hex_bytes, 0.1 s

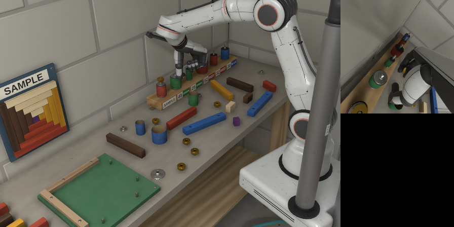R 34 735 1446, -1 100 1, 60 0 80, 22, tips 24 36 155, 24 97 156, 9 61 105, -14 57 94, -31 55 84. Base. Camera 832, -3 54 84, 100 5 0

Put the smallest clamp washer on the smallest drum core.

79984184A80180392CD54800800800800800800800800800800800800800800800800800800
